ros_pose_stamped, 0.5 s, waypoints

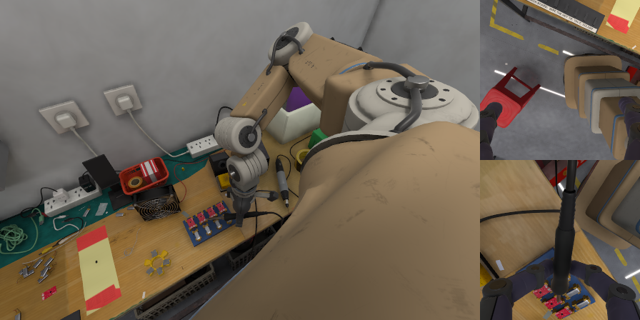R 224 -300 93, 5 2 -100, -47 88 0, 12, tips 0 -13 145, 0 16 145. L 279 284 339, 0 0 -100, 0 -100 0, 126, tips 0 75 146, 0 -74 147. Base. Head -55 50. Camera 61 -63 689, 37 -53 -77, -82 -57 0
right_pose: {position: {x: 0.2242, y: -0.3002, z: 0.0932}, orientation: {x: -0.241, y: 0.970, z: 0.006, w: 0.029}}
right_gripper: {position: 0.0118}
right_thumb: {thumb_x: 0.0000, thumb_y: -0.0128, thumb_z: 0.1450}
right_index: {index_x: 0.0000, index_y: 0.0156, index_z: 0.1454}
left_pose: {position: {x: 0.2791, y: 0.2843, z: 0.3391}, orientation: {x: -1.000, y: 0.000, z: 0.001, w: 0.000}}
left_gripper: {position: 0.1261}
left_thumb: {thumb_x: 0.0000, thumb_y: 0.0746, thumb_z: 0.1460}
left_index: {index_x: 0.0000, index_y: -0.0740, index_z: 0.1466}
base: {forward: 0.0000, left: 0.0000, turn_left: 0.000}
head: {pan: -0.960, tilt: 0.873}

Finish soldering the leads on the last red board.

right_pose: {position: {x: 0.2254, y: -0.2999, z: 0.0804}, orientation: {x: -0.240, y: 0.970, z: 0.006, w: 0.029}}
right_gripper: {position: 0.0000}
right_thumb: {thumb_x: 0.0000, thumb_y: 0.0174, thumb_z: 0.1269}
right_index: {index_x: 0.0000, index_y: -0.0292, index_z: 0.1144}
left_pose: {position: {x: 0.2793, y: 0.2844, z: 0.3391}, orientation: {x: -1.000, y: 0.000, z: 0.001, w: 0.000}}
base: {forward: 0.0000, left: 0.0001, turn_left: 0.000}
